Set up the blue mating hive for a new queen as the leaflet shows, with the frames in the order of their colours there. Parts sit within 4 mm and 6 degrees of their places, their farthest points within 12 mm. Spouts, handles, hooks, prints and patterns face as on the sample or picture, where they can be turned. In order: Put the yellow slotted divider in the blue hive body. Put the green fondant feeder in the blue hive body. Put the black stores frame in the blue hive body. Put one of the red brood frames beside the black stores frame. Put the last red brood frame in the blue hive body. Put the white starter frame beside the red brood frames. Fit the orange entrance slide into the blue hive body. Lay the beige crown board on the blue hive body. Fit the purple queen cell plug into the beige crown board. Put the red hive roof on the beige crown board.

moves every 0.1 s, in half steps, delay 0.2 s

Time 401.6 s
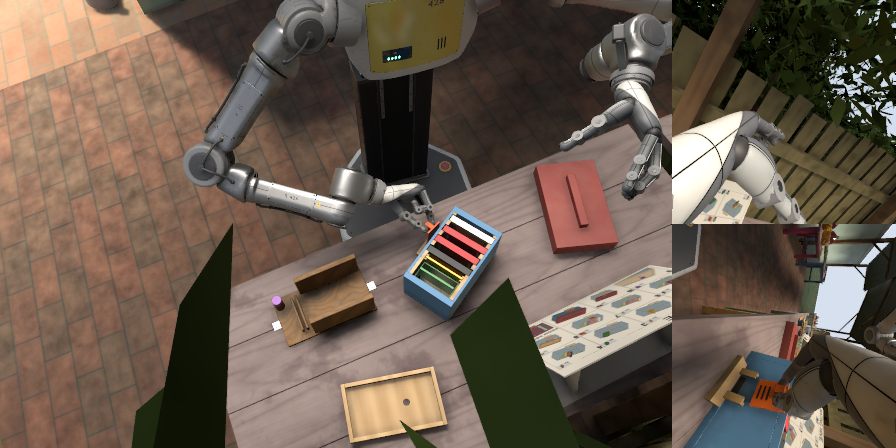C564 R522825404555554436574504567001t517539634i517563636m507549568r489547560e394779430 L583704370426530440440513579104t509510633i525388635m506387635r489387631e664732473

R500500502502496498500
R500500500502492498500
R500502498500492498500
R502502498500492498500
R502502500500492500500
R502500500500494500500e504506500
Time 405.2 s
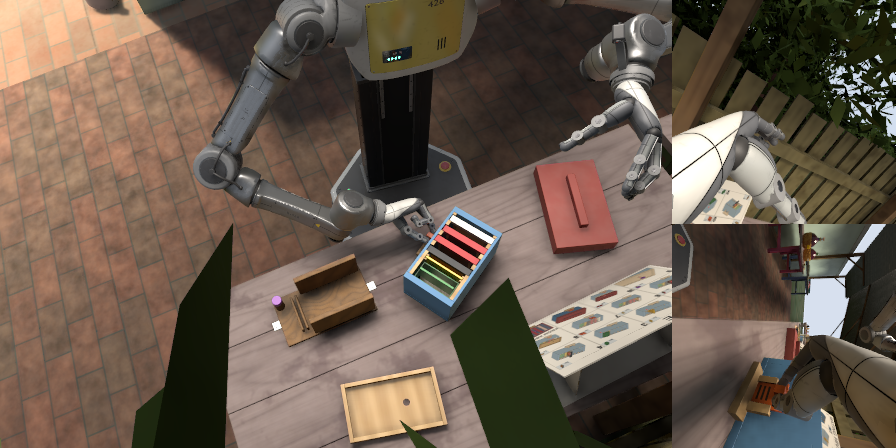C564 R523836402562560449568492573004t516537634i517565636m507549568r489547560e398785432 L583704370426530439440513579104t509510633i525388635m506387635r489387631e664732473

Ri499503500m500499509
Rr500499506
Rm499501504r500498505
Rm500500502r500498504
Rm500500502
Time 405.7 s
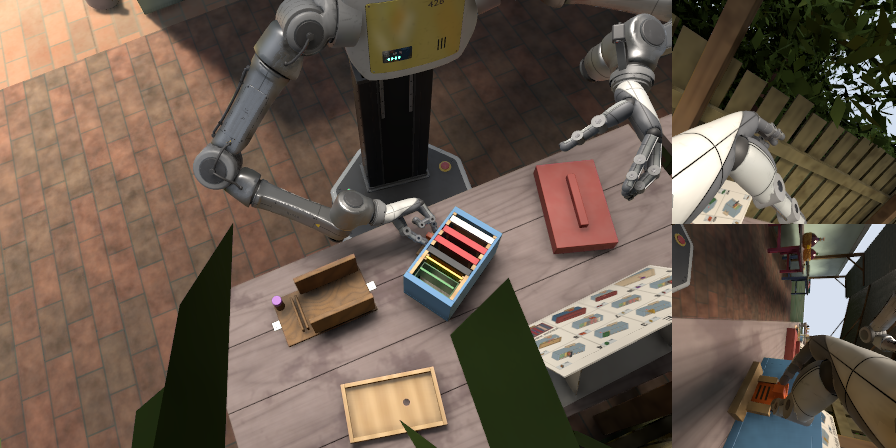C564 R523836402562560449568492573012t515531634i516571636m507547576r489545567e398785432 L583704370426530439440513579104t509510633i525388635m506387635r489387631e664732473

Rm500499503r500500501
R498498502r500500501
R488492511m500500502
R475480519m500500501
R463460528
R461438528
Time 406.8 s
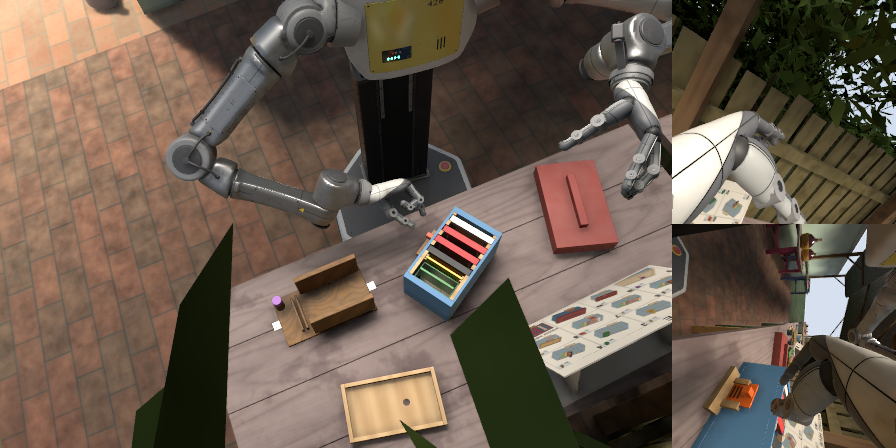C564 R515817406560561448569493572012t515531634i516571636m507547580r489543571e388768428 L583704370426530439440513579104t509510633i525388635m506387635r489387631e664732473

R511474395501518512500
R511482393501520512500
R511486393501520512500
R511490393501520512500
R513492393501520512500
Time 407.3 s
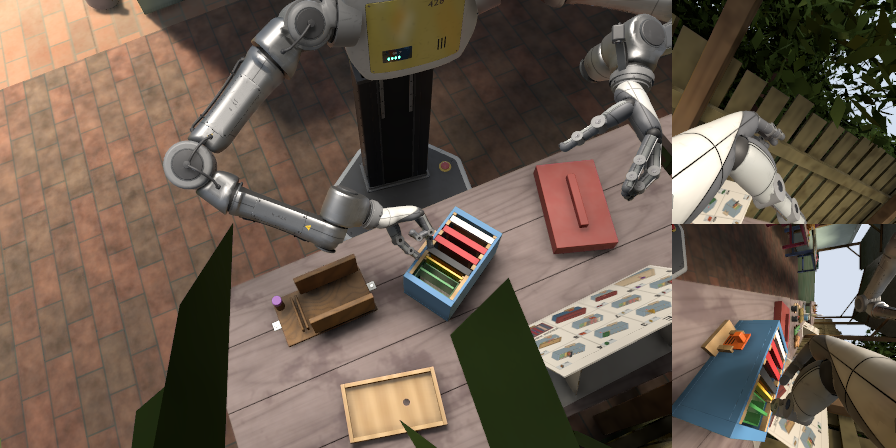C564 R518810379545566440580500560012t515531634i516571636m507547580r489543571e396750410 L583704370426530439440513579104t509510633i525388635m506387635r489387631e664732473

R511496393499520512500
R511498393499520512500
R511500393501520512500
R511504393501520514500
R511510393499520514500
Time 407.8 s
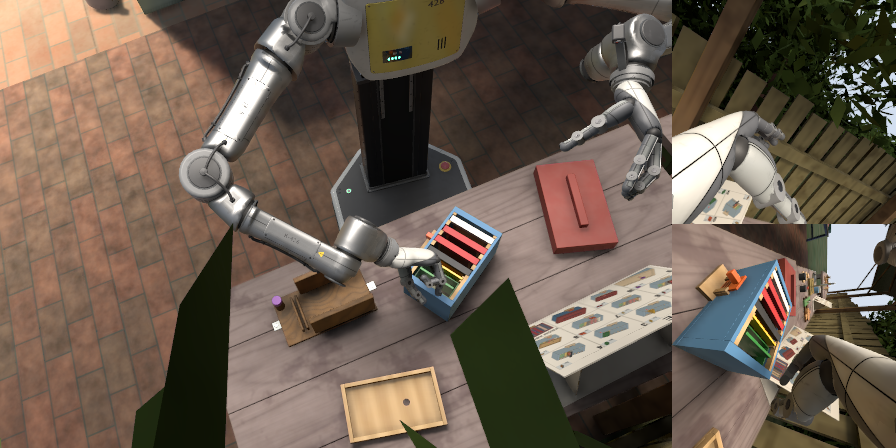C564 R520809350527570434589508545012t515531634i516571636m507547580r489543571e408743399 L583704370426530439440513579104t509510633i525388635m506387635r489387631e664732473

R511518393499520512500
R512526397499520512500
R510536399499520512500
R510552407498518510500
R509566420498516508500
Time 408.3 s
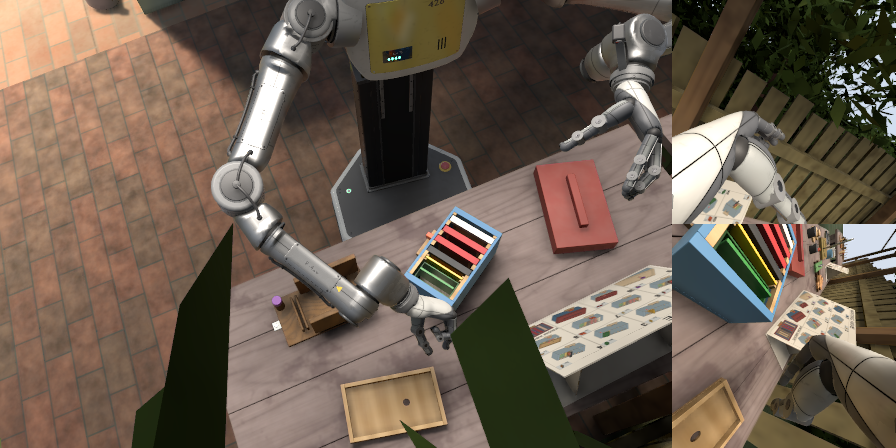C564 R522814322507573432594518529012t515531634i516571636m507547580r489543571e425744390 L583704370426530439440513579104t509510633i525388635m506387635r489387631e664732473

R506578444498512508500
R503580466
R499568486498504502500
R498550498
R498526504
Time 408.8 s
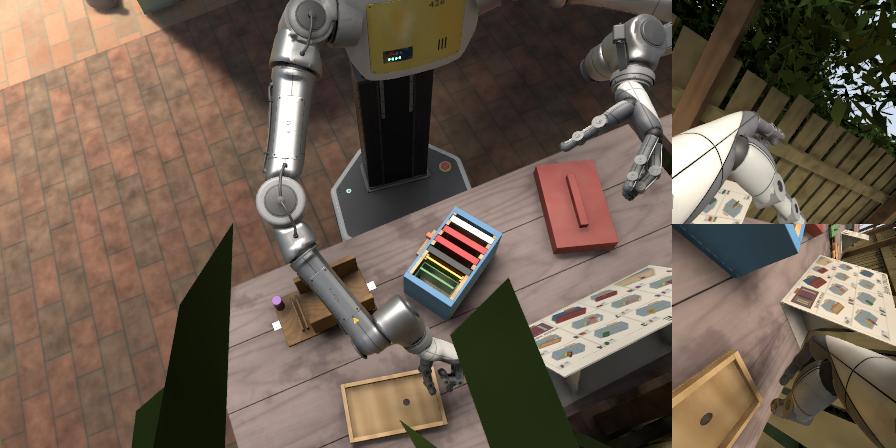C564 R524831305495573432595524520012t515531634i516571636m507547580r489543571e444756388 L583704370426530439440513579104t509510633i525388635m506387635r489387631e664732473

hold
hold
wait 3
R496496504
hold
hold
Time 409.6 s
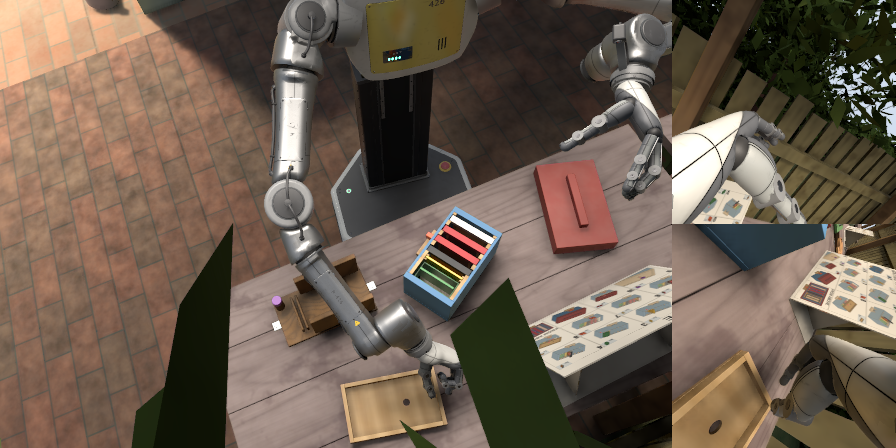C564 R524836305495573431595524519012t515531634i516571636m507547580r489543571e447761390 L583704370426530439440513579104t509510633i525388635m506387635r489387631e664732473

hold
R500510504t500501500i500498500
R498522504
R498530504
R498530502
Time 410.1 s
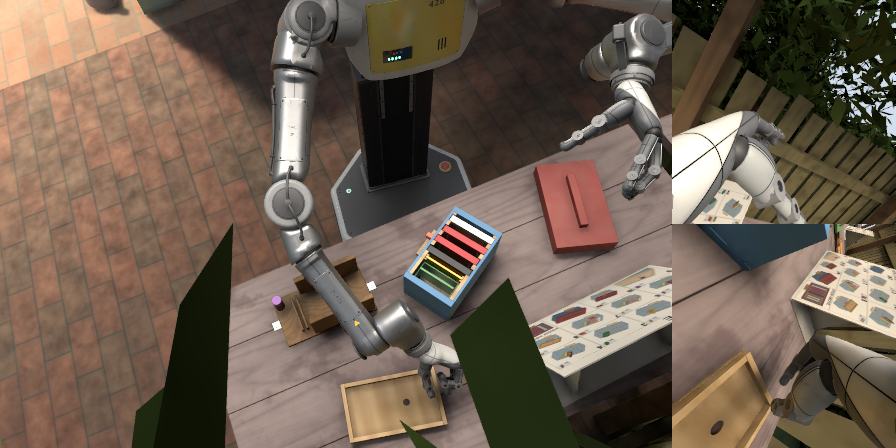C564 R524838305495573432595524519011t515531634i516570636m507547580r489543571e447762390 L583704370426530439440513579104t509510633i525388635m506387635r489387631e664732473

R498530504
R498522504
R500520504
R498518504
hold
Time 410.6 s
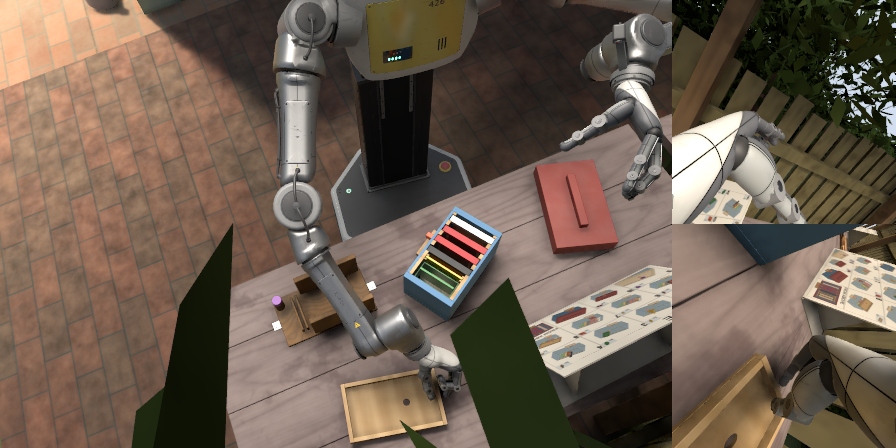C564 R524845305495573432595524519010t515532634i517569636m507547580r489543571e451768392 L583704370426530439440513579104t509510633i525388635m506387635r489387631e664732473

hold
R498496502
hold
Rt500502500i500497500
Rt501505500i501494500
Ri501493500
Rt501505500i501493500
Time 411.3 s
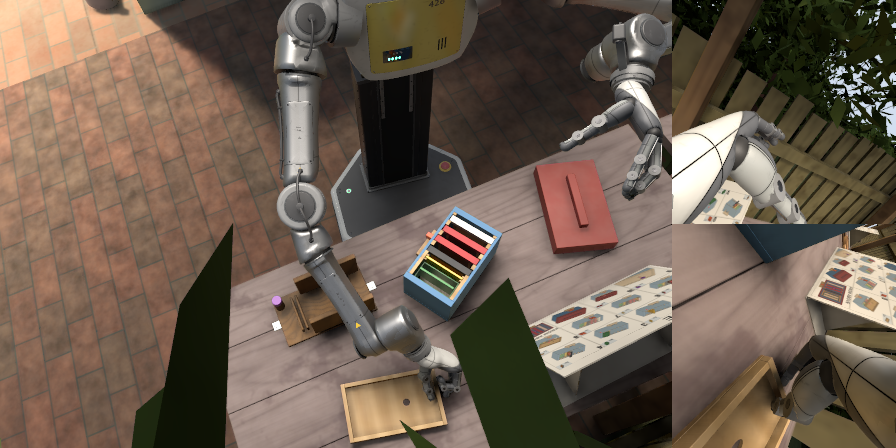C564 R524847305495573431595524519010t516532634i517569636m507547580r489543571e452770393 L583704370426530439440513579104t509510633i525388635m506387635r489387631e664732473

Rt501504500i501493500
Rt501504500i501493499
Rt500507498i501491497
Rt502520493i503480491m500500497r500500497
Rt504531486i506470484
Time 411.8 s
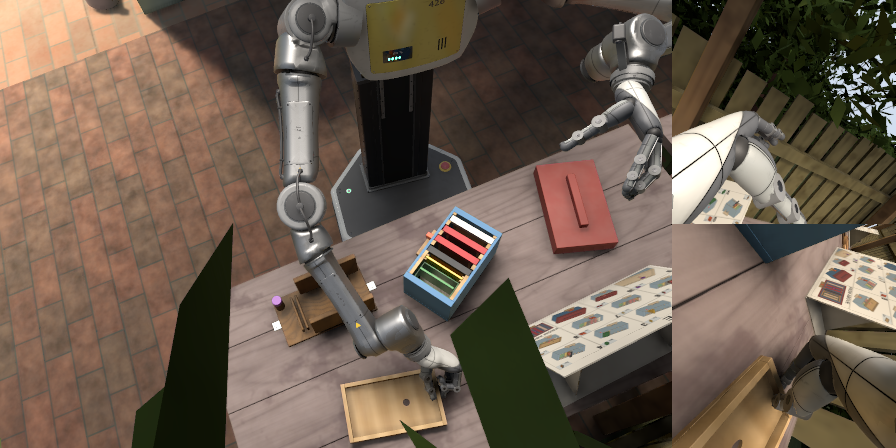C564 R524847305495573431595524519001t516537635i518560637m507547580r489543571e452770393 L583704370426530439440513579104t509510633i525388635m506387635r489387631e664732473

Rt504533484i507469482m500500496r500500497
Rt504534484i507467483m500500497r500500497
Rt504533485m500500497r500500497
R498494504t504533485m500500497r500500497
R498480502t504533484i507467482m500500497r500500497
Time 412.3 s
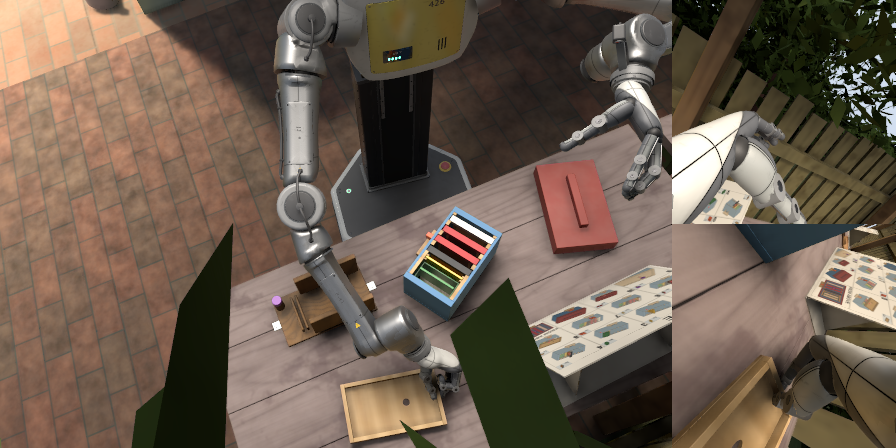C564 R524847305495573431595524519000t517539634i517559636m507547576r489543567e452770393 L583704370426530440440513579104t509510633i525388635m506387635r489387631e664732473

R498460502t504534484m500500497r500501497
R500432504500498500500t504534484m500500497r500501497
R500410510t504533484m500500497
R503396522500496500500t504533484m500500497r500501498
R506392536500492502500t504533484m500501498
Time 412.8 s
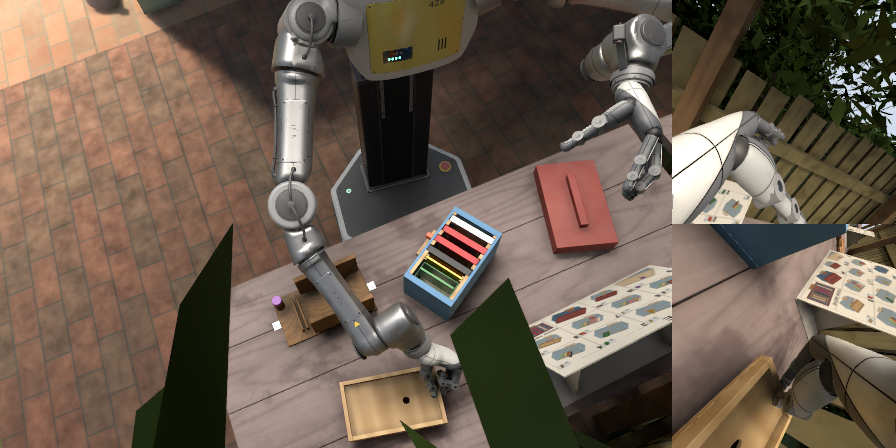C564 R524838306496573431595524519000t517539634i518558636m507547571r489544562e449765391 L583704370426530440440513579104t509510633i525388635m506387635r489387631e664732473

R512398554500488502500t504533484m500501498r500501499
R517408567500486502500t504533485r500502499
R520424583500482502500t504533485
R524436595500480502500t504533485
R526452603500478502500t504533484
